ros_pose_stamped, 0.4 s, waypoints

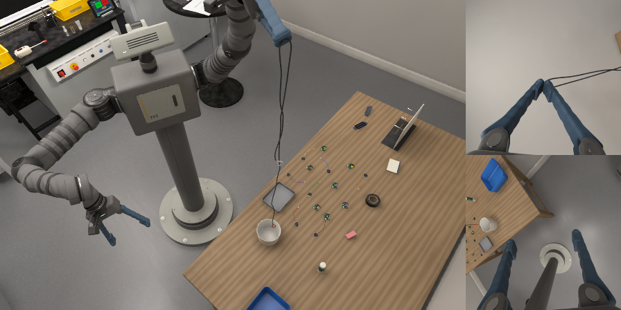R 578 -251 289, 26 27 -93, 0 -96 -28, 124. L 664 241 948, 99 0 -17, -16 34 -93, 0. Camera 1150 -24 1300, -58 17 -80, 36 93 -6
right_pose: {position: {x: 0.5784, y: -0.2513, z: 0.2888}, orientation: {x: -0.981, y: 0.017, z: -0.129, w: 0.141}}
right_gripper: {position: 0.1240}
left_pose: {position: {x: 0.6645, y: 0.2408, z: 0.9481}, orientation: {x: -0.438, y: 0.626, z: -0.370, w: 0.528}}
left_gripper: {position: 0.0000}

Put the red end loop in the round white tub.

left_pose: {position: {x: 0.6705, y: 0.2427, z: 0.9331}, orientation: {x: -0.456, y: 0.632, z: -0.365, w: 0.509}}
